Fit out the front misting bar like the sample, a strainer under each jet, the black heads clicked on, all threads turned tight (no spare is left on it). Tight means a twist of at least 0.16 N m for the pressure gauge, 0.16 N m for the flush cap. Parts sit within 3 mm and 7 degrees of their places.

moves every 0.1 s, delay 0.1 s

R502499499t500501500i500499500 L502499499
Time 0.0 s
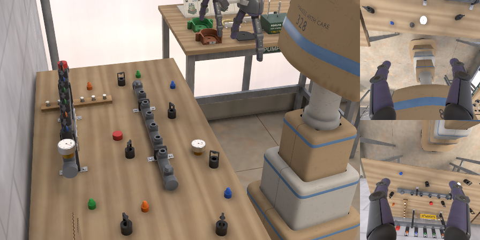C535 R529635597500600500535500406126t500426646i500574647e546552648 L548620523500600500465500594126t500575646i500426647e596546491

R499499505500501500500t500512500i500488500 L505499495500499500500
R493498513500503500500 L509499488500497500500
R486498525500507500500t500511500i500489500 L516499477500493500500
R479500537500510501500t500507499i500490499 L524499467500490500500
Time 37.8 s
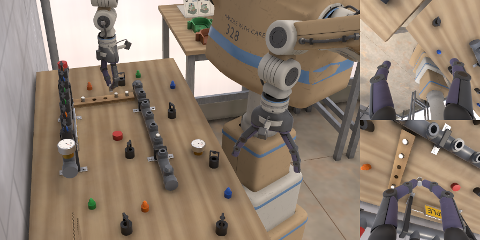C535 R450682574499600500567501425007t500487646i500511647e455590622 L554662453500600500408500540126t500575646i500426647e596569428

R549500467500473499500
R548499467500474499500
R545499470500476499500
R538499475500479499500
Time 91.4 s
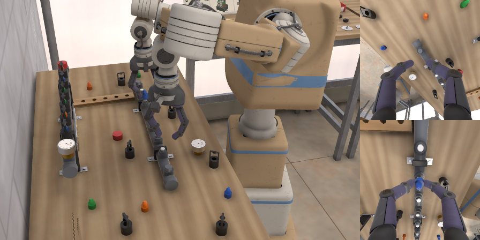C535 R475689571501600500597499524015t500482645i500514646e493594615 L495665482500600500404500529027t500522646i500479647e509574435

R502508501
R501504501
hold
hold
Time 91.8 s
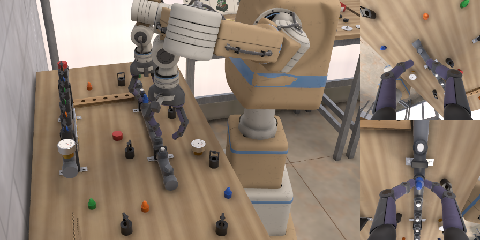C535 R475692571500600500597500524015t500482645i500514646e493596615 L495665482500600500404500529027t500522646i500479647e509574435

hold
Rt500506498i500493497 L494498497500494501500t500498499i500502499
Rt500501500i500499500 L485498493500488502500t500494499i500508498
Rt500498500i500502500 L473499488499480503500t500498500i500502500
Rt500495500i500504500 L464499483499474504500t500496499i500507498
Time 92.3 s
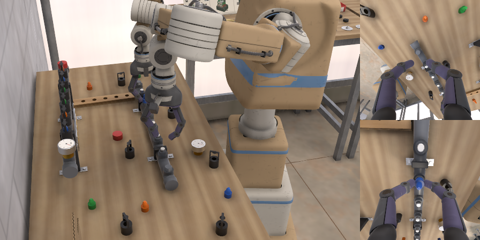C535 R475692571500600500597500524017t500482646i500515646e493596615 L490664480498600500401498517020t500519645i500482645e510576434

Rt500491500i500510500 L458498480500470505500t500500501i500500501
Rt500491500i500510500 L455498479501467505500t500495499i500506499e497503502
R502499501t500496500i500507500 L455499479501467505500t500499500i500500501
R502497501i500503500 L454499479501467506500t500495498i500508498
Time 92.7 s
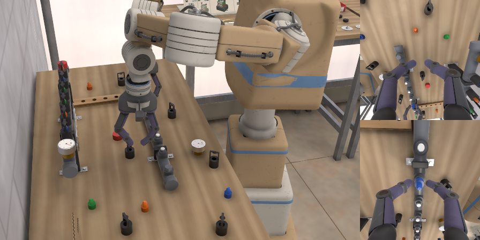C535 R475692571500600500597500524035t500473646i500524646e493596615 L471665471493600499404493471014t500516645i500485645e509577434

R501489501 L455503479501467507500t500502501i500497501
R501478501 L458510480502469507500
R502463502e503475504 L468524485502476505500
R503451504e506465507 L481536492501486504500
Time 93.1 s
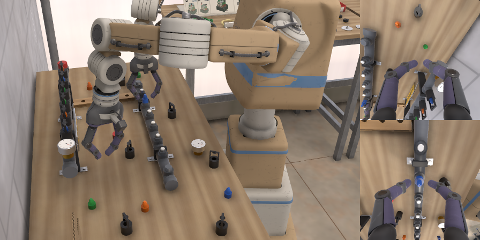C535 R475685571500600500597500524035t500473646i500525646e494589617 L452669462487599497428488431015t500517646i500485646e504583438

R509449515e509461517 L492542498500494503500
R516455530e512462530 L499542501
R524469545e514472544 L500539502500500501500
R529487553 L499533502
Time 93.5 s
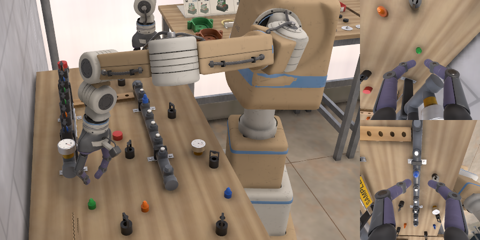C535 R479665580499600500597501524035t500473646i500525646e499574630 L448687460485599496435487425017t500517646i500484646e500594440

R530496557 L496525500
R530499557 L493517499
R529500553 L496508499
R527500549 L499501500
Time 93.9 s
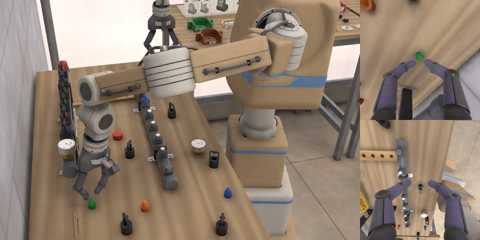C535 R491664604499600500597501524035t500473646i500525646e508574654 L446697460485599496435487425017t500517646i500483646e499600442

R521500538
R514500525e515501519
R507499511
hold
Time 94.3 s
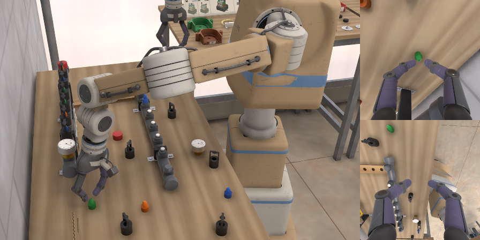C535 R499664618500600500597500524035t500473646i500525646e516574665 L446697460485599496435487425017t500517646i500483646e499600442

R501499500
hold
hold
hold
hold
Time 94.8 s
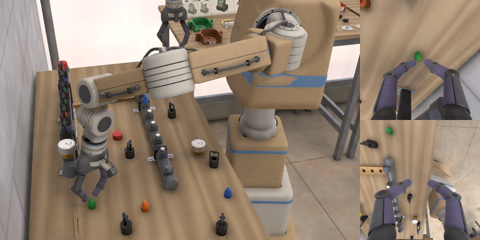C535 R499664618500600500597500524035t500473646i500525646e516574665 L446697460485599496435487425017t500517646i500483646e499600442

R501499499 L502498501
hold
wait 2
R502499500 Lt500505500i500495500
hold
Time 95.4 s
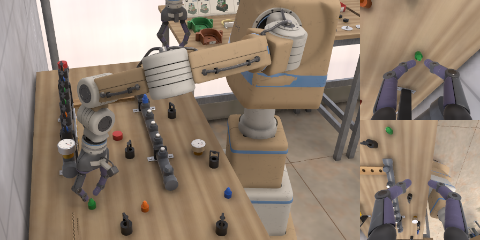C535 R499664618500600500597500524035t500473646i500525646e515574664 L446697460485599496435487425019t500518646i500483646e499600442

hold
hold
hold
hold
L501503500
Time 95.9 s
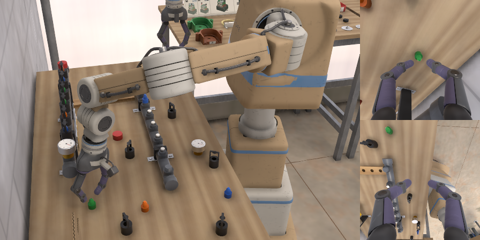C535 R499664618500600500597500524035t500473646i500525646e515574664 L446697460485599496435487425027t500522646i500479646e499600442

L501512500500499500500
L501517500
L501517500
L501512499
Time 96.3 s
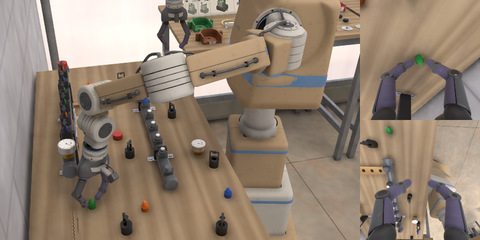C535 R499664618500600500597500524035t500473646i500525646e515574664 L446704460485599496435487425027t500522646i500479646e498604444

L501506500
L501501500i500499501
hold
Li500498502
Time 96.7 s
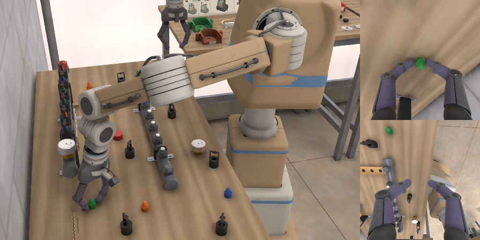C535 R499664618500600500597500524035t500473646i500525646e515574664 L446705460485599496435488425026t500522646i500480645e498605444

Lt500495500i500502502
Li500502501
Lt500495500i500503501
Lt500495500i500504501
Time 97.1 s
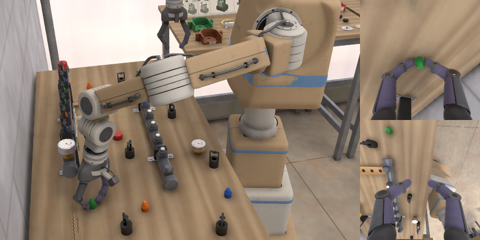C535 R499664618500600500597500524035t500473646i500525646e515574664 L446705460485599496435488425020t500518646i500481646e497605444

Lt500495500
Lt500498499i500502500
Lt500494497i500508497
Lt500490495i500514494
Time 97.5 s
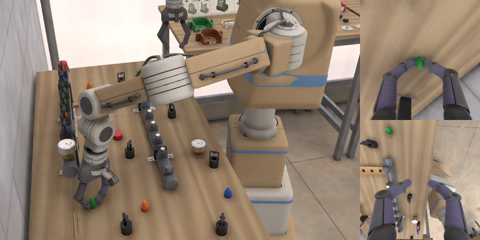C535 R499664618500600500597500524035t500473646i500525646e515574664 L446705460485599496435488425018t500516646i500482646e497605444

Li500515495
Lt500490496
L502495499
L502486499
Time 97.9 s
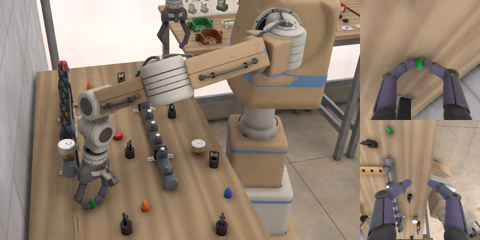C535 R499664618500600500597500524035t500473646i500525646e515574664 L446705460485599496435487425016t500515645i500483646e498605444

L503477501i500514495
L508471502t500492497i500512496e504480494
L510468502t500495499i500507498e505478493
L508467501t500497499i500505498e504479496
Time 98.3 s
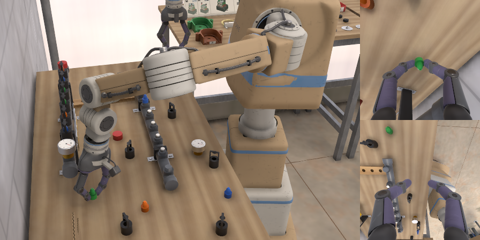C535 R499664618500600500597500524035t500473646i500525646e515574664 L448694460485599496435487425016t500515646i500483646e500597440

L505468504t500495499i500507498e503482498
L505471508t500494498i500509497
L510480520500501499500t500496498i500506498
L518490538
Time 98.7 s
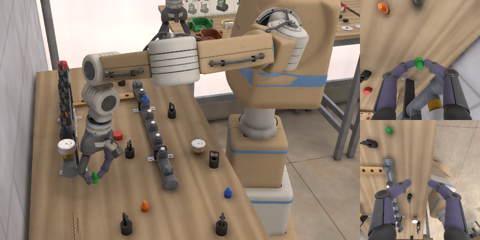C535 R499664618500600500597500524035t500473646i500525646e515574664 L450683465485599496435487425016t500516646i500483646e501590440

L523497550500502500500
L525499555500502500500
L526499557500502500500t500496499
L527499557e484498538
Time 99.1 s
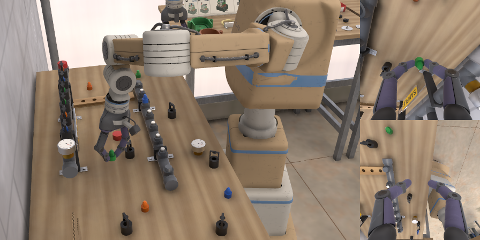C535 R499664618500600500597500524035t500473646i500525646e515574664 L460682488484599496433486427017t500516646i500483646e496590449

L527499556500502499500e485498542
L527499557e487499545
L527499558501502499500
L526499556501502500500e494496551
